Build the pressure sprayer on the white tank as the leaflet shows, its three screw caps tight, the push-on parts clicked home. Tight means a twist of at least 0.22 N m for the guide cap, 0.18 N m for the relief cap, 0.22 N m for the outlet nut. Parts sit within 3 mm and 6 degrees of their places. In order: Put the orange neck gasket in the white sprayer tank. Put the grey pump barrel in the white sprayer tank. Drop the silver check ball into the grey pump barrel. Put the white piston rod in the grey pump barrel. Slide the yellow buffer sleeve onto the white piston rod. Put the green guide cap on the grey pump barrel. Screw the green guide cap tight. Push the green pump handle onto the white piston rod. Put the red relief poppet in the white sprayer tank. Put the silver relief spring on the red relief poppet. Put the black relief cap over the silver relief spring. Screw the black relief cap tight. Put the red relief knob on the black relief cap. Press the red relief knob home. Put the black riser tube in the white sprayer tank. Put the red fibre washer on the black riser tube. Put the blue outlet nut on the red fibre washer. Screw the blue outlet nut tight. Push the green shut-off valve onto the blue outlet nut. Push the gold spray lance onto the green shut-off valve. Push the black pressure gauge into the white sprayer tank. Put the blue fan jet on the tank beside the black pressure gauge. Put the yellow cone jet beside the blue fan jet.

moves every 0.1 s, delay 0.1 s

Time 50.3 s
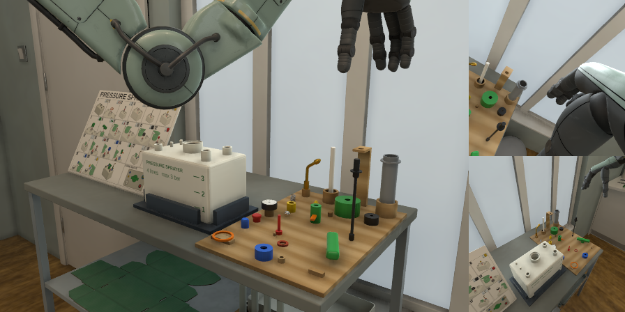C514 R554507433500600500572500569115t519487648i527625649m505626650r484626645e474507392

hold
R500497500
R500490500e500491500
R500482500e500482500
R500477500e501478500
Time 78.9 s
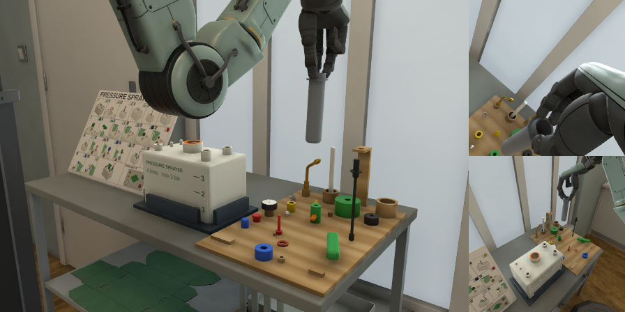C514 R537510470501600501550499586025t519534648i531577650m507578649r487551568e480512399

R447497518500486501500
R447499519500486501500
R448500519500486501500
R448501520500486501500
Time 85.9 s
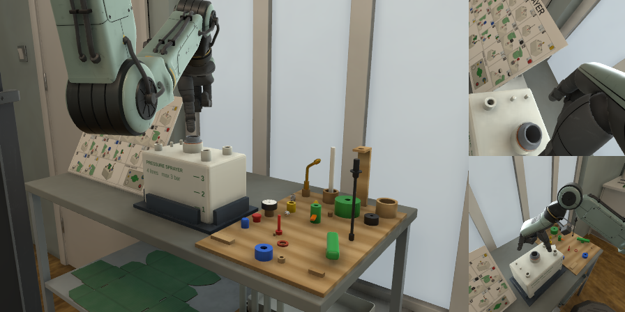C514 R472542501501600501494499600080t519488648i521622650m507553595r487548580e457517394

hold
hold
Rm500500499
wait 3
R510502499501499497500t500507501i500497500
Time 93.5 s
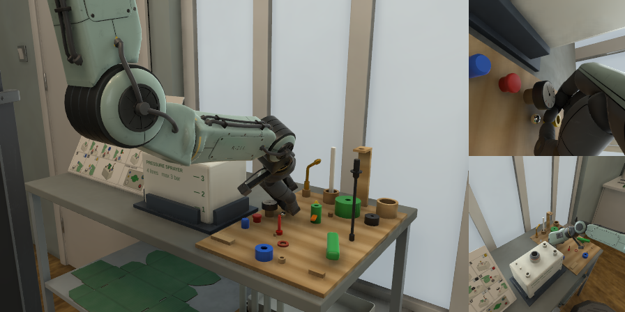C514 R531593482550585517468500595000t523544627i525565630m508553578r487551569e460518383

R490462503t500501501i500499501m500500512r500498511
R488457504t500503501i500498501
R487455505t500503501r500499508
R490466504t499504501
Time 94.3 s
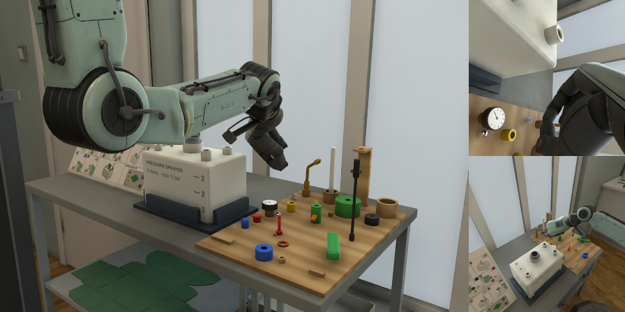C514 R524568484550585517468500595000t522548628i525563631m508553588r487549578e456519379

R501501498500504502500t500499499i500500499r500500499
R502504496501509504500t500494500i499508500m500500502r500500502
R504507495502514507500t500489501i498513500m500500503r500500504
R505509493502519510500t500490501i498513500
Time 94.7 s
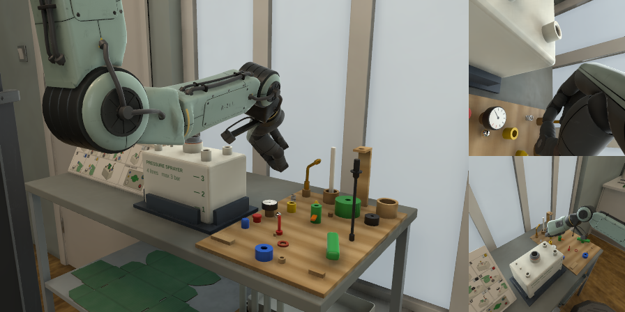C514 R524569483549586514475499597000t522546628i525565630m508553587r487548576e456519379

R506514491502523511500m500500502
R507519490501524511500m500500501
R507527490501522511500
R507535490502521510500
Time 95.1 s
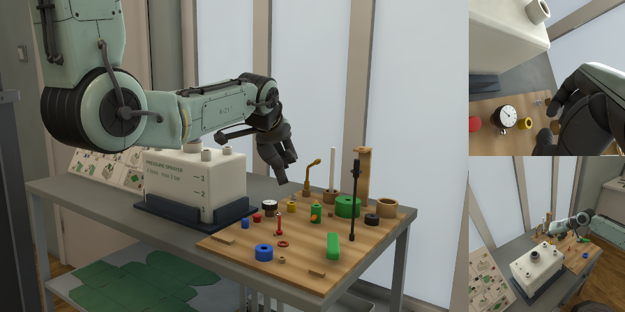C514 R526575479536593502508495600010t522536629i523577630m508552590r487548580e456519379

R505535491502516507500
R503527494501509504500
R502515497500504502500
R501505499
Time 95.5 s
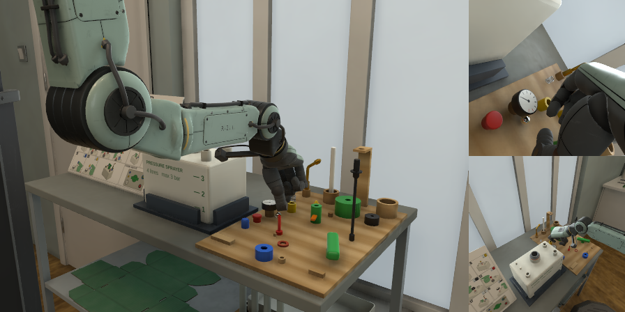C514 R528590475525597497532495595010t522536629i523577630m508552590r487548580e457519380

R500501500
hold
R499500500
R497505501
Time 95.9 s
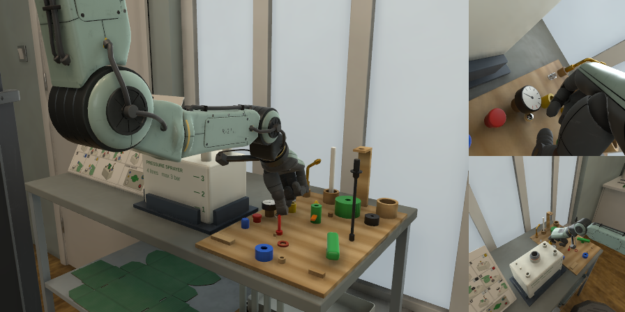C514 R528591475524597497533495594010t522536629i523577630m508552590r487548580e457519381

R494511502
R493511504
R495508505
R496506506
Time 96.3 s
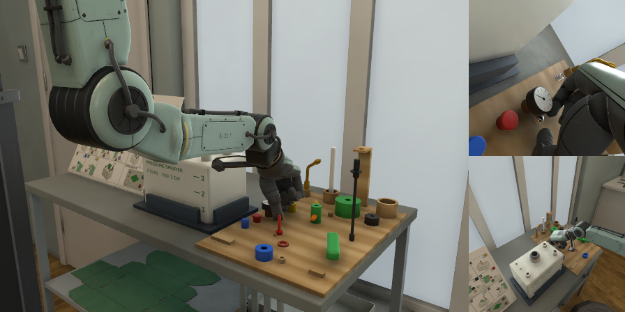C514 R526595477524597497533495594010t522536629i523577630m508552590r487548580e457519381

R496505506
R498503504
R499501501
hold
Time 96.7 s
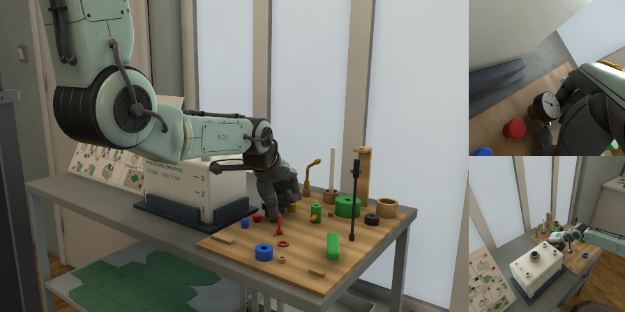C514 R525597478524597497533495594010t522536629i523577630m508552590r487548580e458519382

hold
hold
R500501500
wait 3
R500501500
Rt500499500
hold
hold
Rt500503500i500497500
Rt500504500i500496500
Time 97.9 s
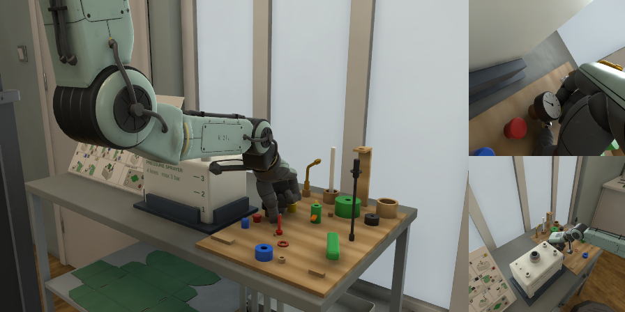C514 R525597478524597497533495594010t522536628i523577630m508552590r487548580e458519382

Ri500496500
Rt500502500i500496500
Ri500496501
Rt500501501i500496501
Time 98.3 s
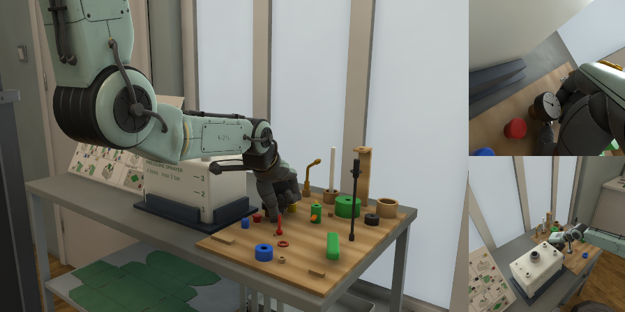C514 R525597478524597497533495594004t522540628i524573630m508552590r487548580e458519382

Rt500502500i500496500
R500501500t500504500i501495500
Rt500500499i500499499
Rt501502498i501498498m500500498r500500498
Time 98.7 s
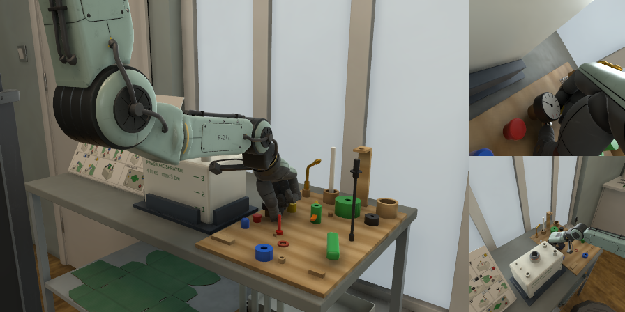C514 R525597479524597497533495594001t522540629i524569631m508552590r487548580e458519382

Rt501503498i501497498m500499496r500500496
hold
Ri500498500m500500496r500500496
Rt500502500m500500496r500500497
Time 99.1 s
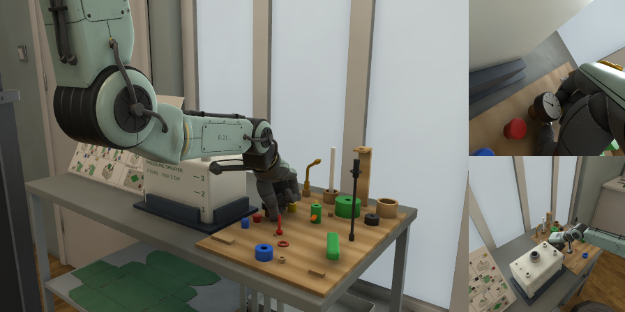C514 R525597479524597497533495594001t522541628i525569630m508552586r487549576e458519382

Rr500501497
Rm500501498
Ri500499500
R501500498i500498500
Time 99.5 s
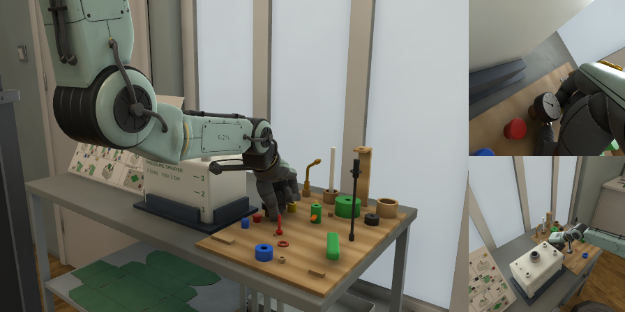C514 R525597479524597497533495594001t522541629i525569630m508552582r487549573e458519382

R503498496t501503499m500500499
R505497495r500500499
R505497495
R504496495t500502499m500500501r500500501
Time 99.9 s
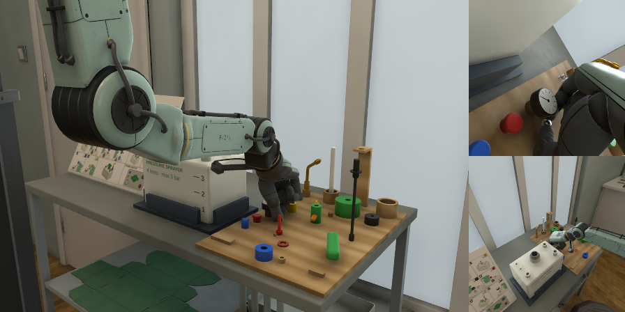C514 R526596477524597497533495594001t522541629i524569631m508553581r487550572e458519382

R504494496r500500501
R503488497
R501480498
R497471501
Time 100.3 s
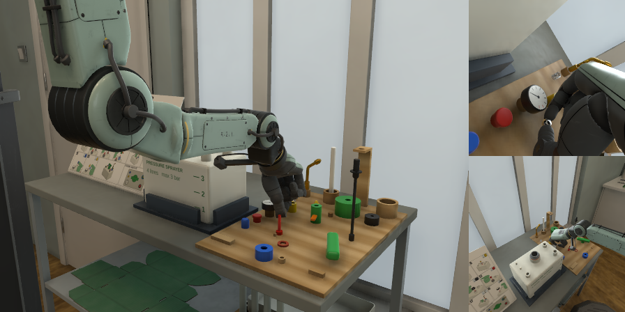C514 R528592475524597497533495594001t522541629i524569631m508553582r487550573e457519381

R491465504
R487461507
R484461508
R483461508t501503499i501496498
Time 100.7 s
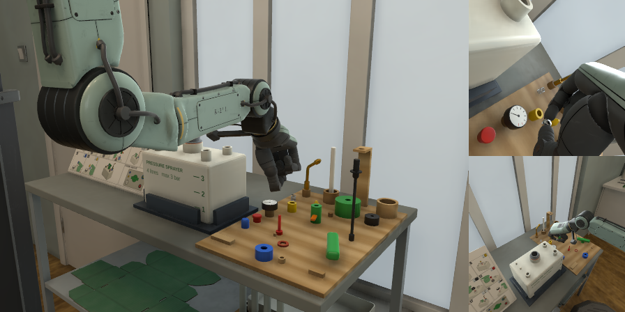C514 R523576477525597497533495594001t522541629i524569631m508553582r487550573e455519378

R483462508m500500499r500500499
R481463509t501504499m500500498r500501498
R479464511500501500500m500500497
R475468513r500501498
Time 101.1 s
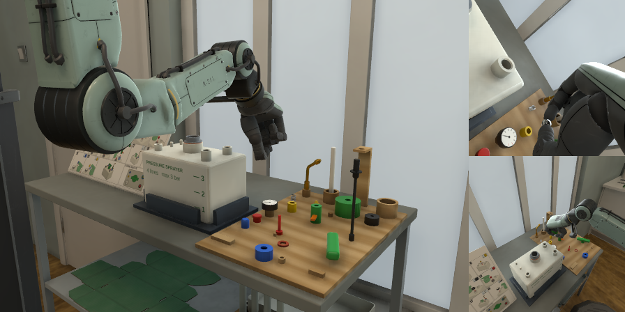C514 R515559481525597497533495594001t523541629i525569631m508553580r487550571e454519378

R471473515m500501498
R467481516500501501500t500504498
R464490518
R462497518500501500500
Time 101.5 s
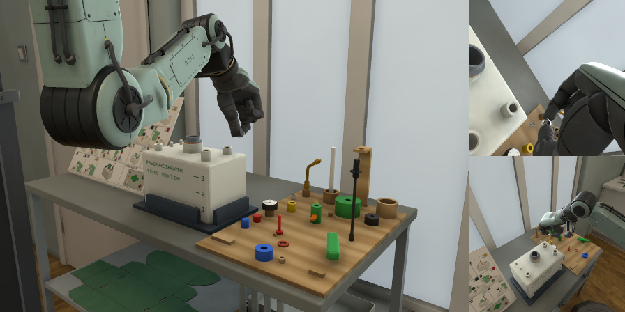C514 R501549488525597497535494594001t522541629i525569631m508554578r487551570e455519381

R461500518499501500500
R461500519
R461500519500501501500
R464500517
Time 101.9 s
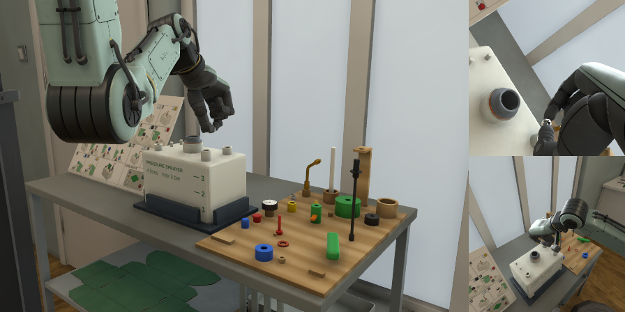C514 R484548496525597496536495593001t522541629i525569631m508554578r487551570e453518386

R470500514
R480500509
R492500504
hold
